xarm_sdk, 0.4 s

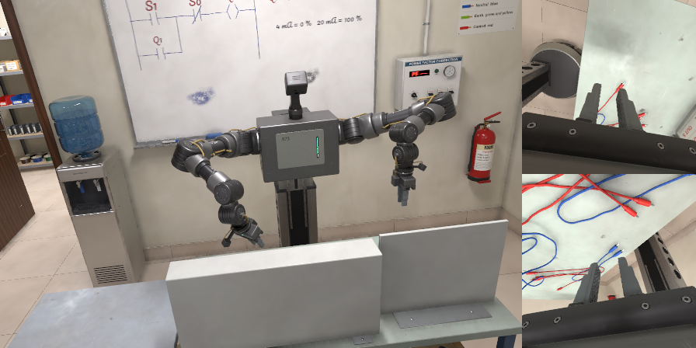R 486 -242 156, -36 38 -85, -71 -70 -1, 28. L 400 361 212, 0 0 -100, 100 0 0, 24. Base. Camera 1724 -261 960, -92 4 -39, 8 99 -9
right.set_servo_cartesian([486.3, -242.2, 156.2, -179.5, 31.4, -45.4])
right.set_gripper_position(220)
left.set_servo_cartesian([399.7, 360.5, 211.5, -179.9, 0.0, 90.0])
left.set_gripper_position(189)
base.move(0.0, 0.0, 0.0)

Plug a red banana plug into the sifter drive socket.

right.set_servo_cartesian([445.0, -266.0, 73.6, -179.8, 29.1, -10.3])
left.set_servo_cartesian([399.8, 360.4, 211.5, -179.8, 0.1, 90.0])
